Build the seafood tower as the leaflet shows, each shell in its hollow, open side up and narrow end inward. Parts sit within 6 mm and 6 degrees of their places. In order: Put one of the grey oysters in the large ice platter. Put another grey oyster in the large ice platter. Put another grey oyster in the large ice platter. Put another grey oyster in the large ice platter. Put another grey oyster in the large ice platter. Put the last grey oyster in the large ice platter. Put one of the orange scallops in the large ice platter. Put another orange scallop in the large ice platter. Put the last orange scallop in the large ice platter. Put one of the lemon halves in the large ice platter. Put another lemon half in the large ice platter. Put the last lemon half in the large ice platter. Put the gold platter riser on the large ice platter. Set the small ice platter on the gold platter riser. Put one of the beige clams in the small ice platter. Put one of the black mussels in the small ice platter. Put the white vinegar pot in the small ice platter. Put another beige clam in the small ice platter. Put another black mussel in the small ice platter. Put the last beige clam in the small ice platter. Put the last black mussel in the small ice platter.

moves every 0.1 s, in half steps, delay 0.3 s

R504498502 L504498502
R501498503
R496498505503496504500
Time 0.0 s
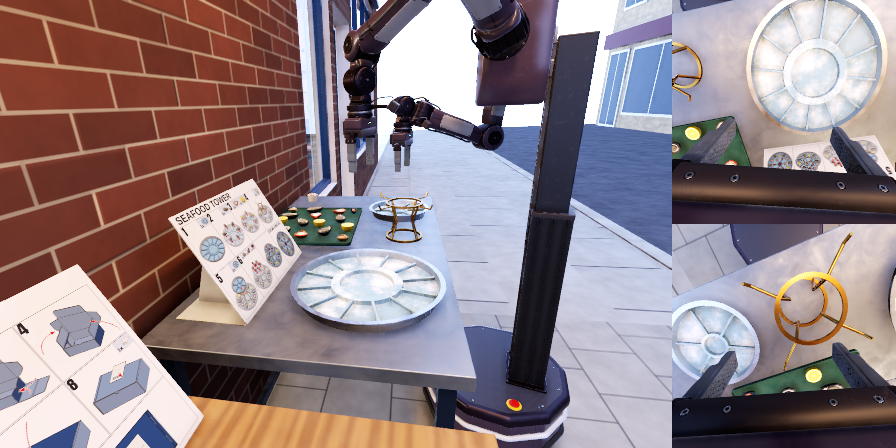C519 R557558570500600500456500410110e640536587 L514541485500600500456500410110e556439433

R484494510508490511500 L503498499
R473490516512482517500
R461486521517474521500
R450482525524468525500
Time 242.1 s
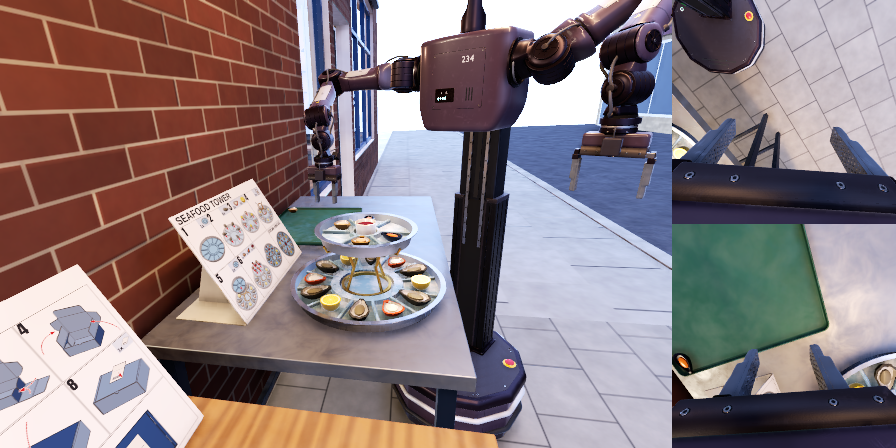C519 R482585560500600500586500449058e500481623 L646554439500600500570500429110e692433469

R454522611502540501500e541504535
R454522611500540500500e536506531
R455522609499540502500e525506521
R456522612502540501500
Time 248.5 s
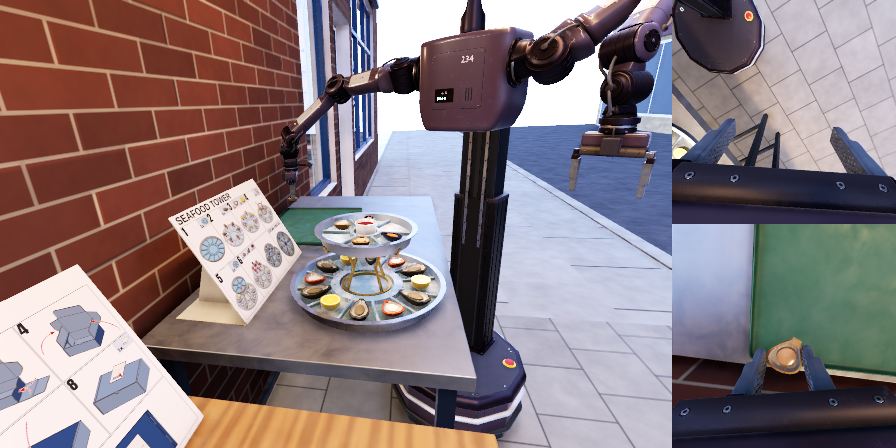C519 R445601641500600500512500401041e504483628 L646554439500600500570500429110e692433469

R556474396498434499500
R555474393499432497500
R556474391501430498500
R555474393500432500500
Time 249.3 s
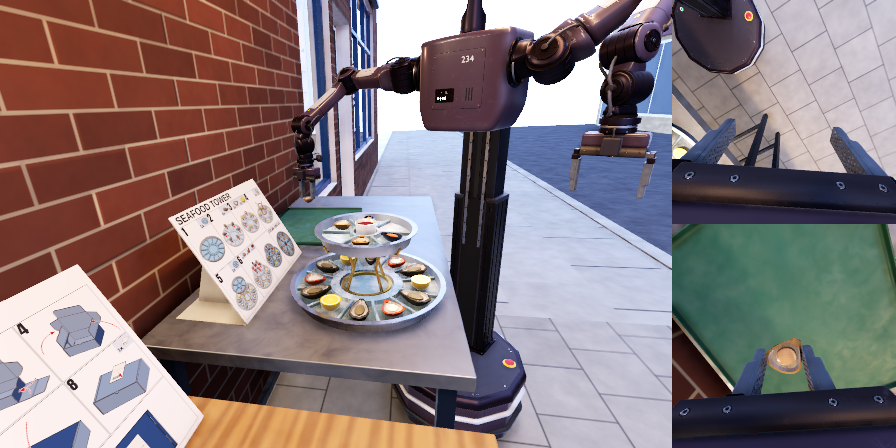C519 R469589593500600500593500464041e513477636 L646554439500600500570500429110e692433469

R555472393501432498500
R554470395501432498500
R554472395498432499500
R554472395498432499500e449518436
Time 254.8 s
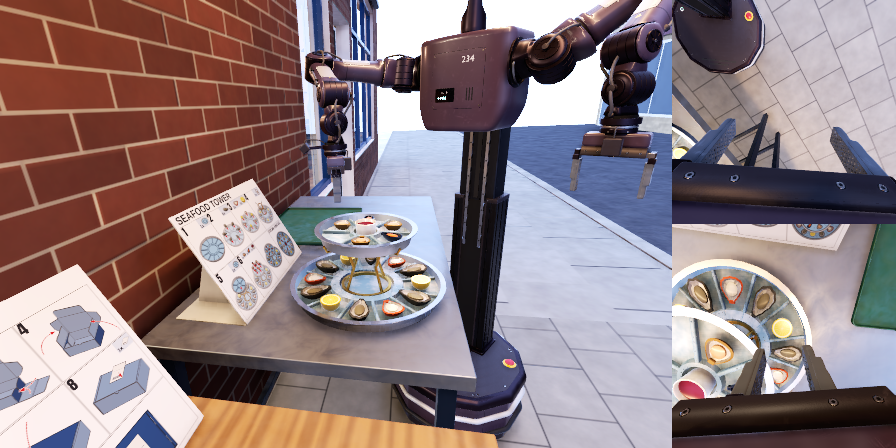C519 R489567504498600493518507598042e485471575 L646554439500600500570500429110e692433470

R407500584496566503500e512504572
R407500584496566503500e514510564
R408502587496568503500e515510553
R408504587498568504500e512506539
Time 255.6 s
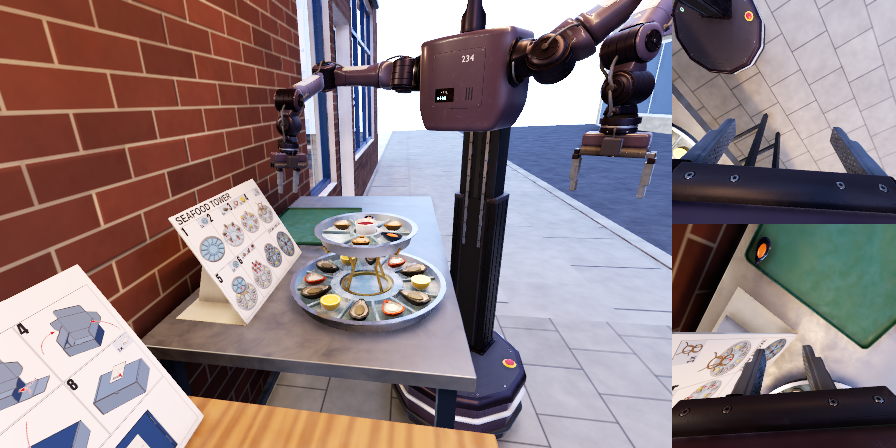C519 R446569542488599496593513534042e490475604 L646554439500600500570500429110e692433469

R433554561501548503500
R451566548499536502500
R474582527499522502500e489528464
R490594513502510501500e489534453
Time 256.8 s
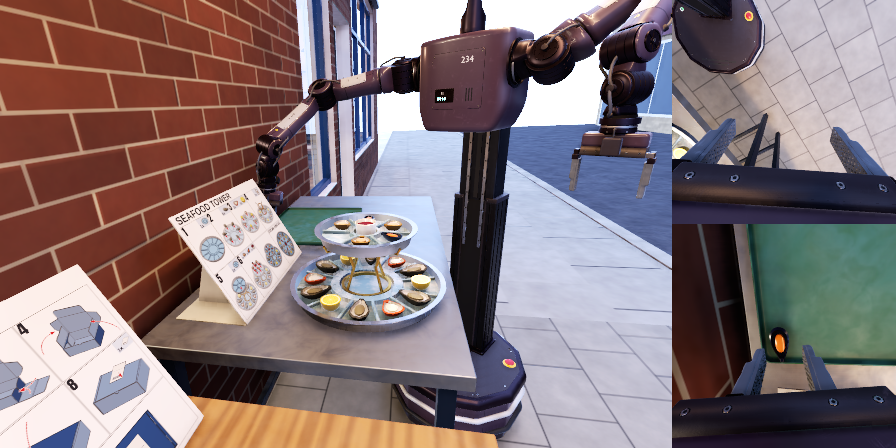C519 R427605560486599502598514487042e487490591 L646554439500600500570500429110e692433470

hold
hold
hold
R504496500
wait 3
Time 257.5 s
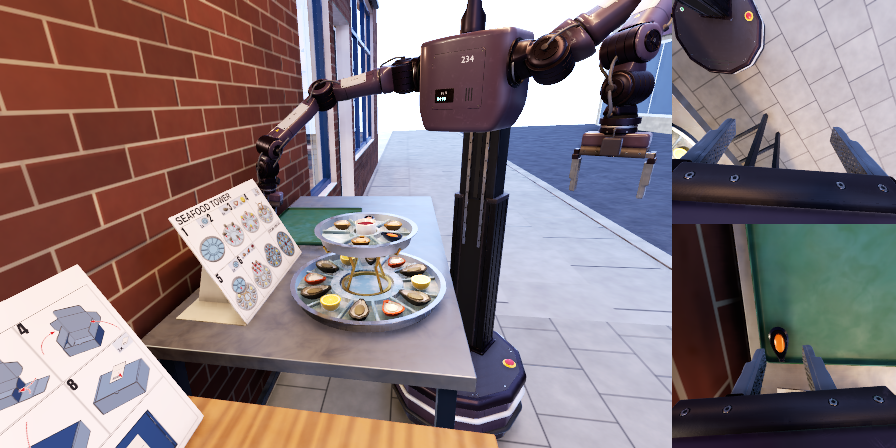C519 R427605560486599502598514487042e487490591 L646554439500600500570500429110e692433470

R497506501
R495514502
R490526502499502502500
R485536504
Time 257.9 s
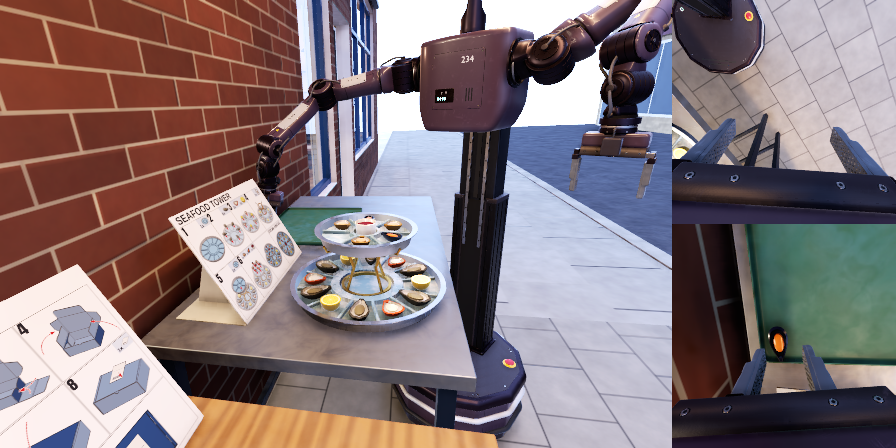C519 R427605560486599502598514487042e487491591 L646554439500600500570500429110e692433470

R489540504
R494536504
R496524503
R499514502
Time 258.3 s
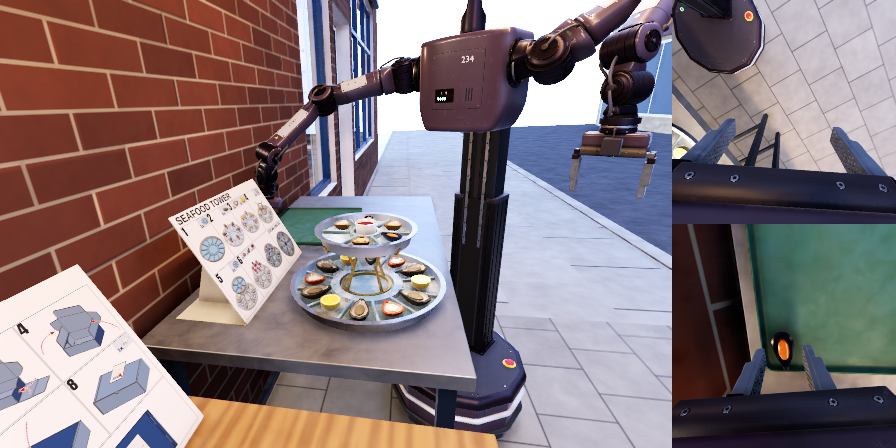C519 R424614560486599502598514486042e487497585 L646554439500600500570500429110e692433470

hold
hold
R502498501498500499480
hold
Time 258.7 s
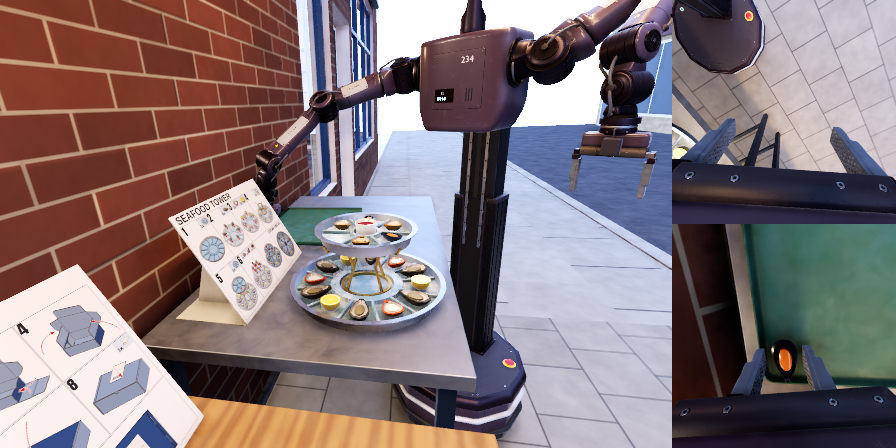C519 R423617560486599502598514486042e488501582 L646554439500600500570500429110e692433470

hold
hold
hold
hold
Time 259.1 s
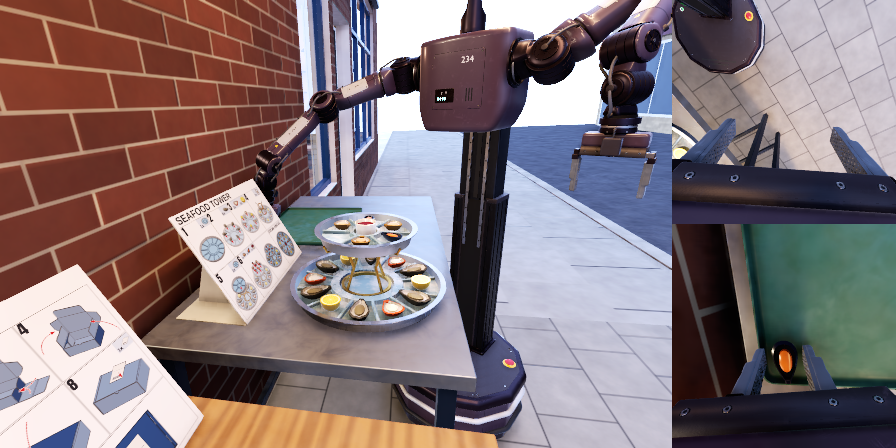C519 R423617560486599501598514486042e488501582 L646554439500600500570500429110e692433470

R504496502
R504490500
R504480500
R506466501
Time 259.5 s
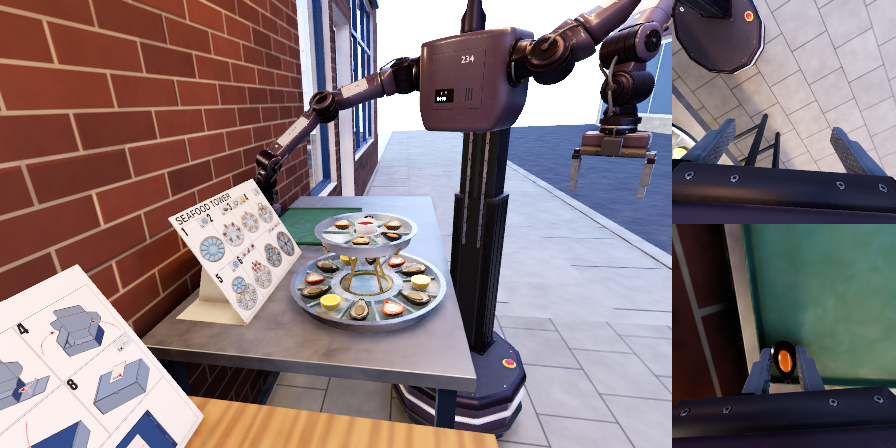C519 R423617560486599501598514486027e488501582 L646554439500600500570500429110e692433470

R509454500
R508452502
R508458502e497468516
R506470501
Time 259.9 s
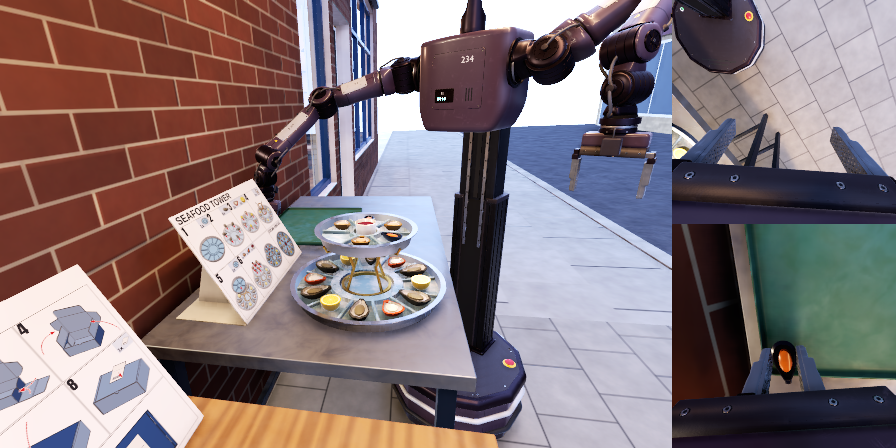C519 R424609560486599501598514486027e487495587 L646554439500600500570500429110e692433470

R504480500
hold
hold
hold
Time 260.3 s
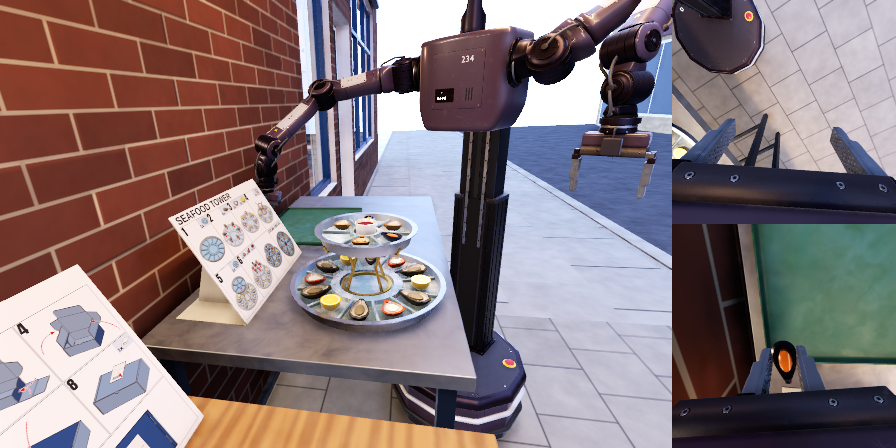C519 R425603560486599501598514486027e487490591 L646554439500600500570500429110e692433469

R511494496502496501500
R521488492502490501500
R538480485500484500500
R560474475500478500500
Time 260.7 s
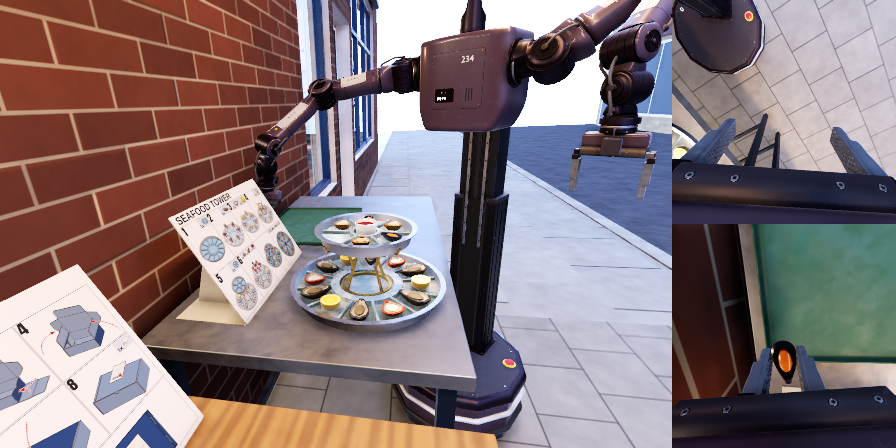C519 R426603560486599502598514488027e487489592 L646554439500600500570500429110e692433470

R581464465500468500500
R595458459500462500500
R600454452500458500500
R601452446500456500500
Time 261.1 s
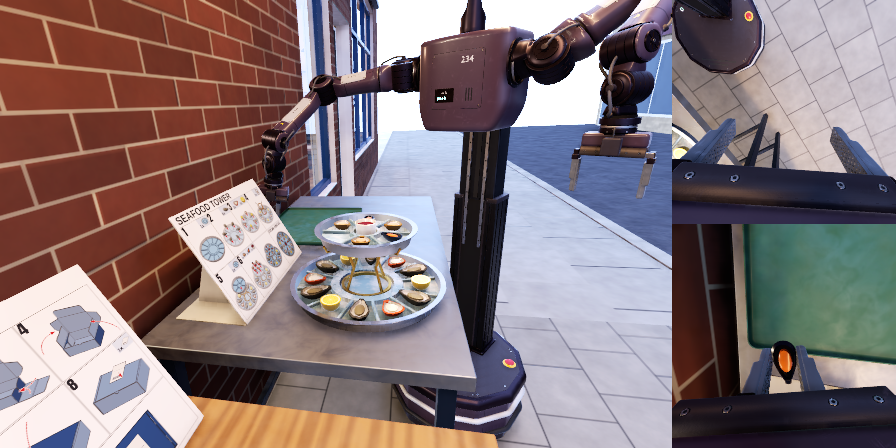C519 R438597554486599499599514505027e488485600 L646554439500600500570500429110e692433470

R598452438501454498500e500482504
R593450431501452498500e493480488
R586448426501452498500e488484474
R583448422501452498500e488484461
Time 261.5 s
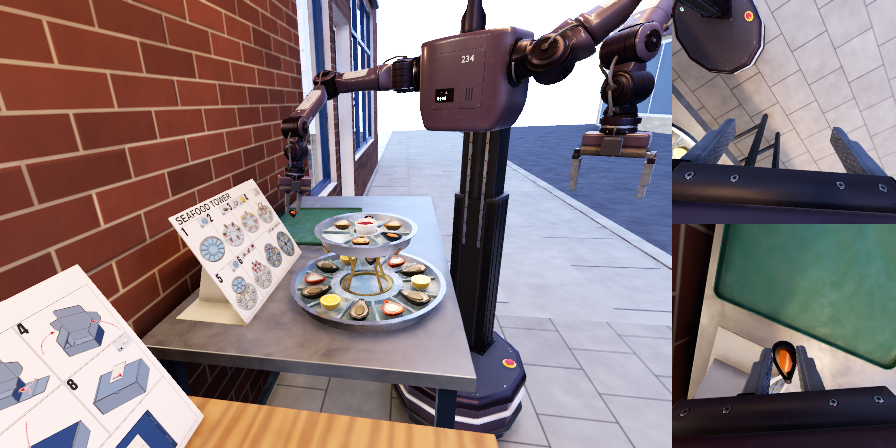C519 R460587542486599495591515538027e491481606 L646554439500600500570500429110e692433469

R574448418498452499500e483480448
R566448412498450499500
R559450404500450500500
R553458397500448500500
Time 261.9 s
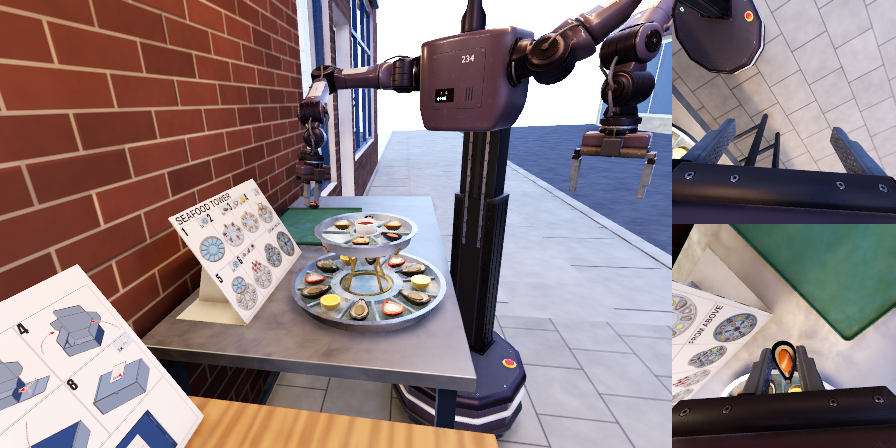C519 R478576525489599490571514569027e488476599 L646554439500600500570500429110e692433469

R543472390500448500500
R536484387500448500500e500484389
R529492383498448499500e509486387
R521494381498450499500
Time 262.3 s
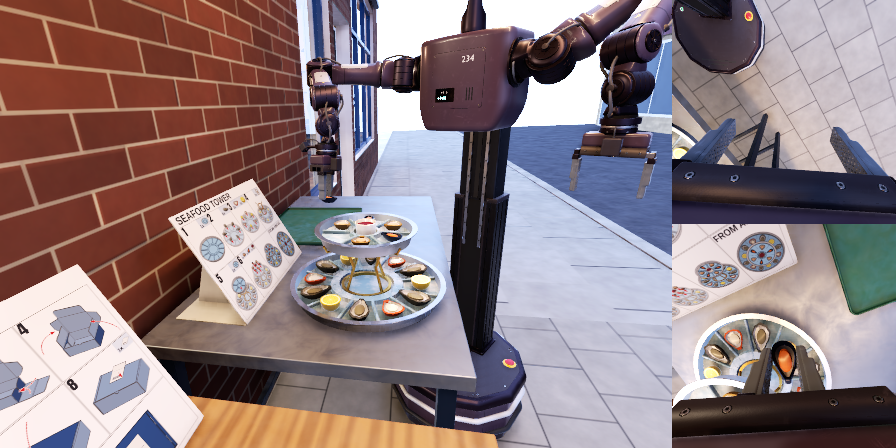C519 R491567498495599487534514593027e485473579 L646554439500600500570500429110e692433469

R512496382500452500500
R503496386500456500500
R497498399497460501500
R496500414497466501500
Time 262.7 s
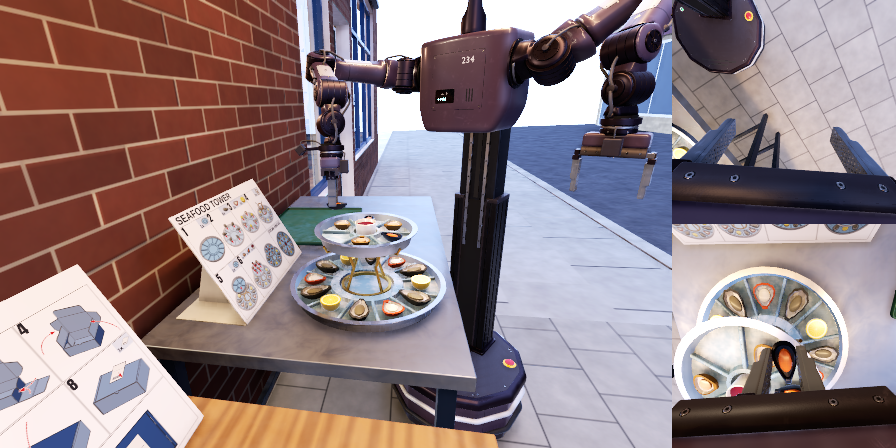C519 R494566471501599487497513599027e489471554 L646554439500600500570500429110e692433470

R497510437497476501500
R498522457498484499500
R498538481498492499500
R499544497
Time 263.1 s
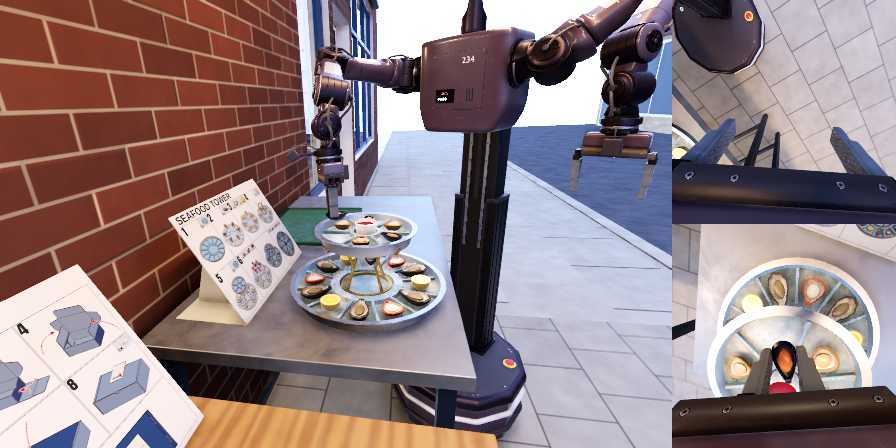C519 R494568453504599487474514596027e498472535 L646554438500600500570500429110e692433470

R497538505500500500500
R499524506500500500510
R501510503499500502508
hold
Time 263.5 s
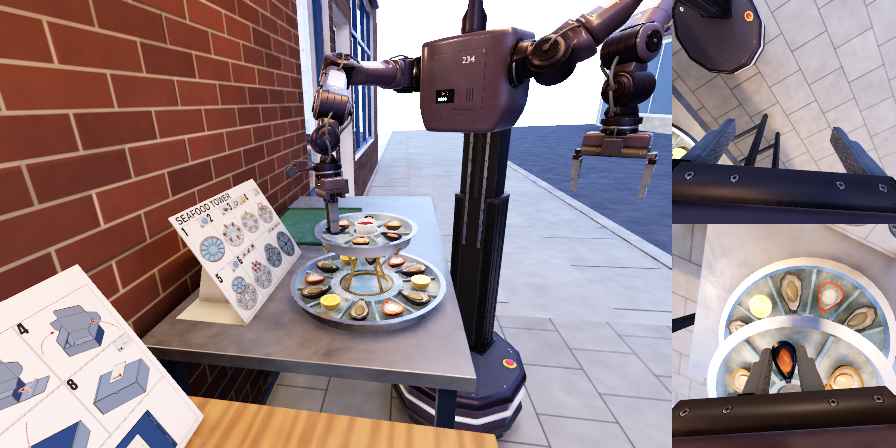C519 R493576452505599487472514595027e501478530 L646554439500600500570500429110e692433470

R503498504500500500500
R500498504
hold
hold
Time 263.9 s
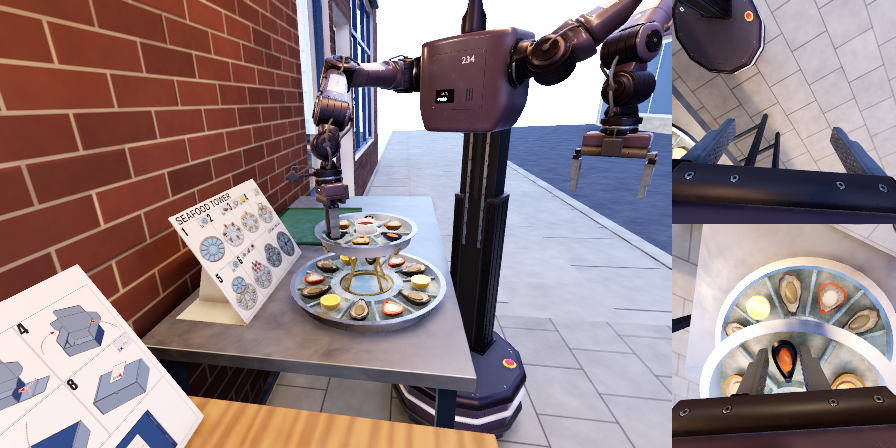C519 R494577452504599486471514595035e501479530 L646554438500600500570500429110e692433470

hold
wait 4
R499500506
hold
hold
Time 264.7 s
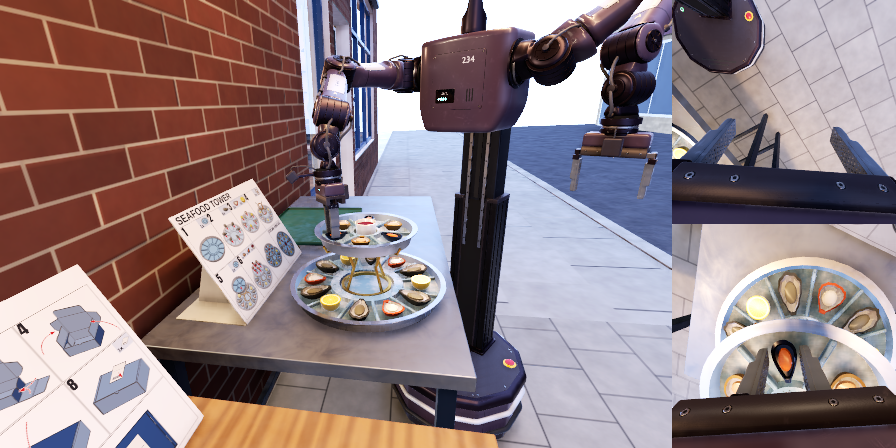C519 R494577452504599486472514595035e501479530 L646554438500600500570500429110e692433470

hold
R500486504504500502500
R499474506508500502540
R500458513514500504540
R499450526519500507540
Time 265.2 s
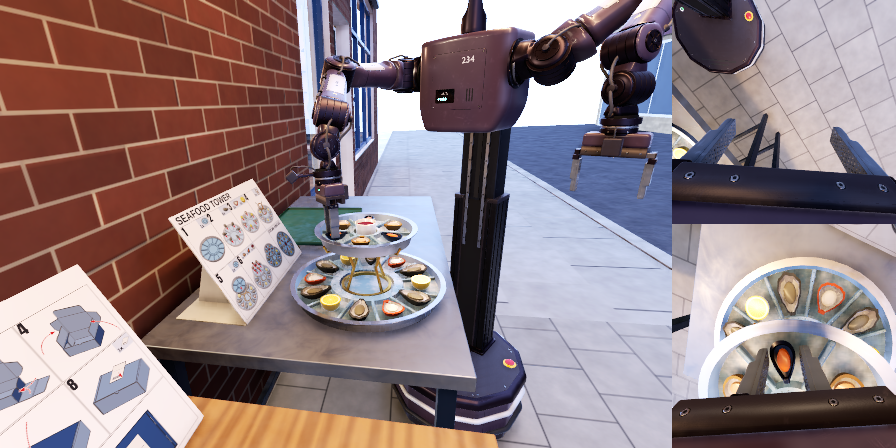C519 R493577452504599487472514595035e502478530 L646554439500600500570500429110e692433470

R500460551515500505540e497464507
R497476581507500503540e463464551
R493488607502500501540
R494494624501500498540
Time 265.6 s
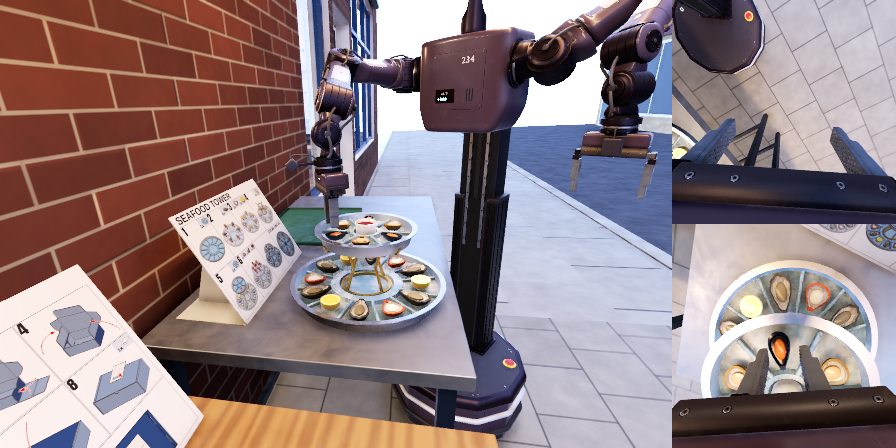C519 R493568456501600498471502596045e503472529 L646554438500600500570500429110e692433470

R498494630501500498529
R502494627
R500494626
R498494625e484488614
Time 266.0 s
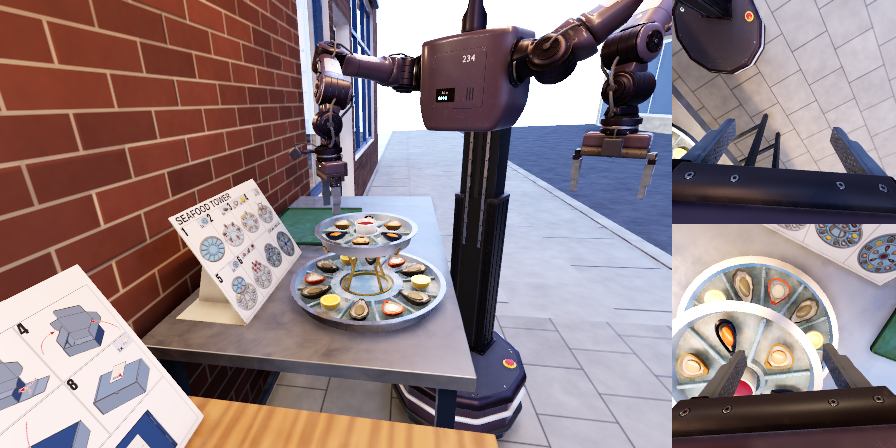C519 R492566483500600500471500596110e490466552 L646554439500600500570500429110e692433470

R498494621
R500496613
R499498595
R498498574
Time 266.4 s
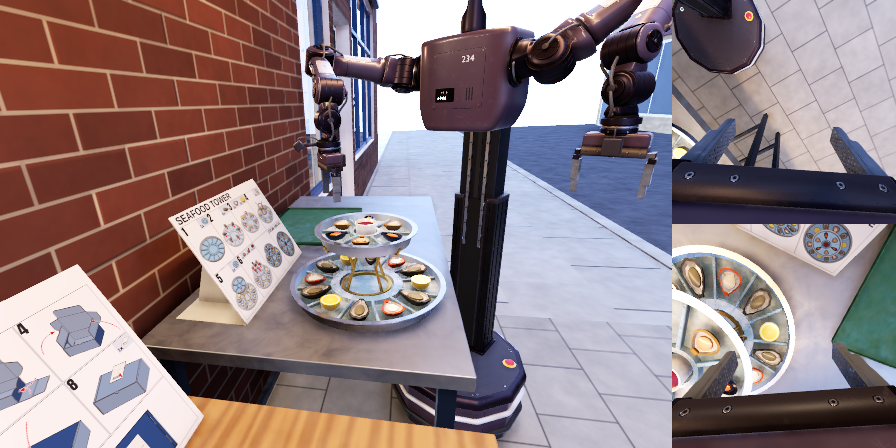C519 R492564507500600499471501596110e486465578 L646554439500600500570500429110e692433470

R499498548
R502498529
hold
hold
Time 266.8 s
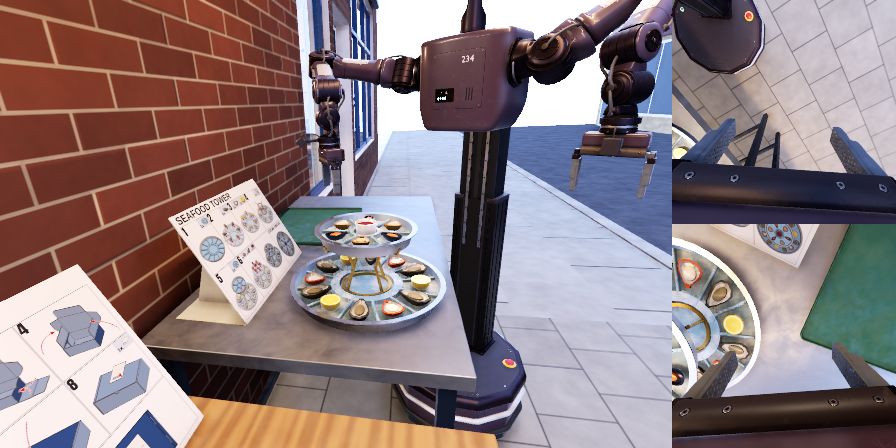C519 R492564526500600500471501596110e488467595 L646554439500600500570500429110e692433469

R501500503
hold
hold
hold
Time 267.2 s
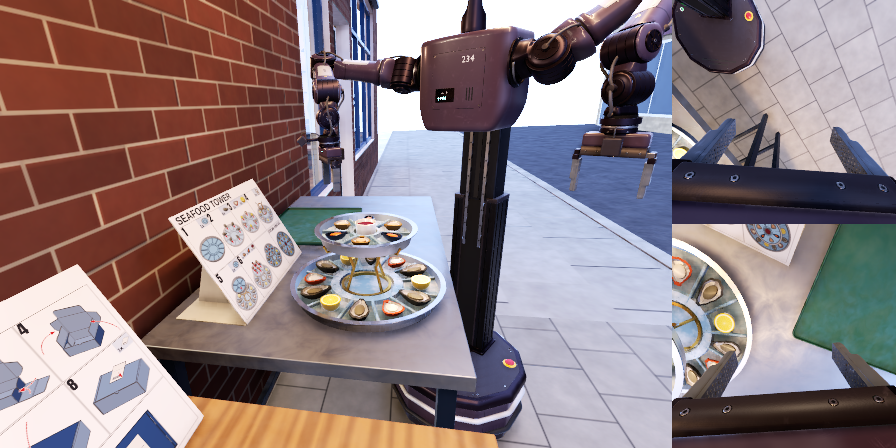C519 R492564528500600500471500596110e488467597 L646554439500600500570500429110e692433469

hold
hold
hold
hold
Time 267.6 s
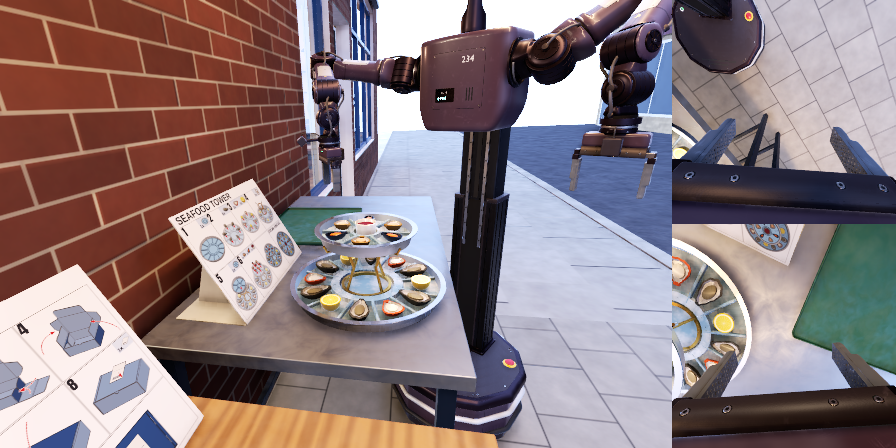C519 R492564529500600500471500596110e488467597 L646554439500600500570500429110e692433469

hold
hold
hold
hold
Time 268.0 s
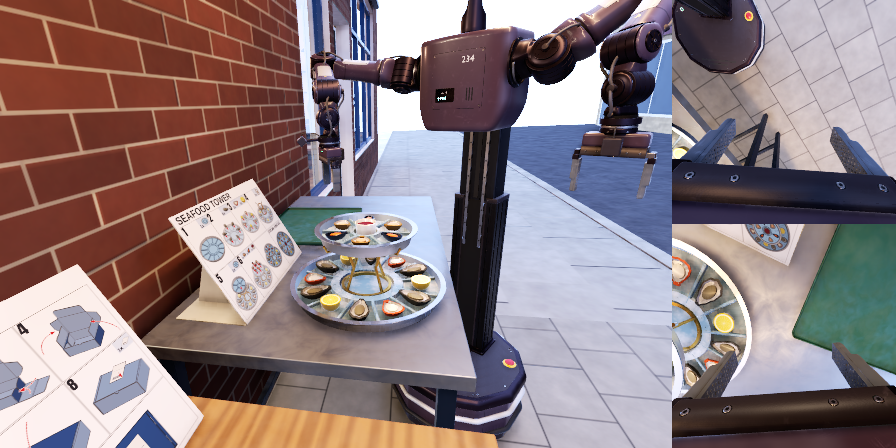C519 R492564528500600500471500596110e488467597 L646554439500600500570500429110e692433469

done
